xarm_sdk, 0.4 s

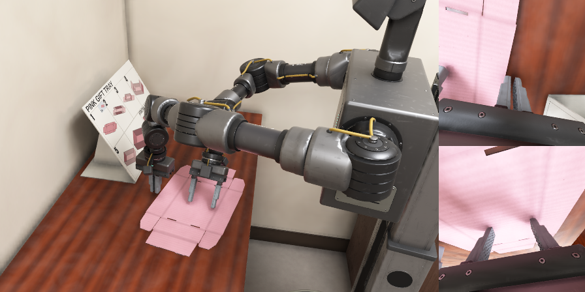R 468 27 17, 1 55 -83, -100 2 0, 66. L 625 34 26, 3 0 -100, 100 -2 3, 6. Base. Camera 166 918 830, 23 -81 -54, -95 -31 6
right.set_servo_cartesian([468.4, 26.6, 17.2, -179.9, 33.5, -90.9])
right.set_gripper_position(508)
left.set_servo_cartesian([625.3, 33.9, 25.7, 178.3, -0.1, 88.7])
left.set_gripper_position(49)
base.move(0.0, 0.0, 0.0)

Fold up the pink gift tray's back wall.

right.set_servo_cartesian([468.6, 26.5, 12.1, -180.0, 33.2, -91.1])
right.set_gripper_position(509)
left.set_servo_cartesian([622.1, 33.6, 11.4, 178.5, -0.1, 88.6])
left.set_gripper_position(63)
base.move(-0.1, 0.0, 0.0)
